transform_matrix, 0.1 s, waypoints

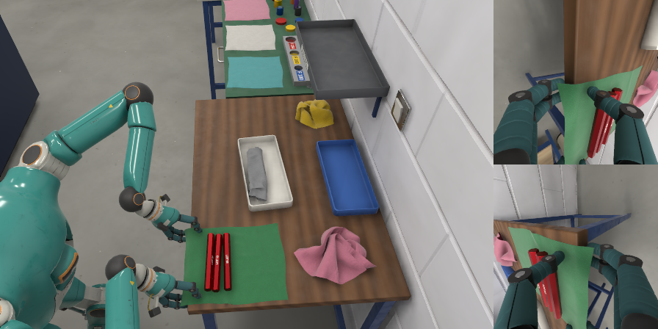R 487 -103 -1, 61 0 -79, -79 0 -61, 33, tips 0 -26 145, 12 25 147, -12 25 147. L 489 110 -1, 61 -1 -79, 79 -2 61, 33, tips 0 26 145, 12 -24 146, -12 -24 146. Base. Camera 621 -572 1045, 4 67 -74, 100 -7 -1
right matrix: 0.001 -0.790 0.613 0.487 -1.000 -0.004 -0.003 -0.103 0.004 -0.613 -0.790 -0.001; gripper: 0.033; thumb: 0.000 -0.026 0.145; index: 0.012 0.025 0.147; middle: -0.012 0.025 0.147
left matrix: 0.020 0.789 0.614 0.489 1.000 -0.018 -0.009 0.110 0.004 0.614 -0.790 -0.001; gripper: 0.033; thumb: 0.000 0.026 0.145; index: 0.012 -0.024 0.146; middle: -0.012 -0.024 0.146
base: 0.000 0.000 0.000

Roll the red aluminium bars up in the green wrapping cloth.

right matrix: 0.002 -0.796 0.605 0.486 -1.000 -0.002 0.000 -0.103 0.001 -0.605 -0.796 -0.003; thumb: 0.000 -0.025 0.145; index: 0.012 0.024 0.146; middle: -0.012 0.024 0.146
left matrix: 0.019 0.792 0.611 0.488 1.000 -0.019 -0.006 0.110 0.007 0.611 -0.792 -0.003; thumb: 0.000 0.026 0.146; middle: -0.012 -0.025 0.146
